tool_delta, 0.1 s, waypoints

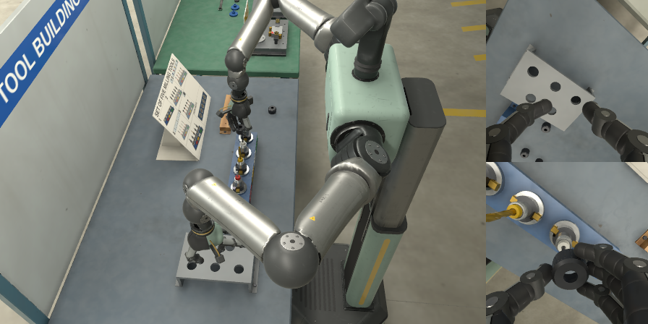R -61 1129 1157, 0 100 -1, -58 0 81, 32, tips 0 -23 144, 23 16 144, 0 27 147, -23 16 145. L -144 1031 556, -1 100 0, -90 -1 -44, 32, tips 0 26 145, 23 -103 129, 0 -24 146, -23 -102 129. Base. Camera 1346, -4 75 66, 100 5 0

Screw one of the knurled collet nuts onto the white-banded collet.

R499492523500500501486t500509497i500499500m500485496r500501500 L500500500500499500501t500500500i500500500m500500500r500500500 B500500500
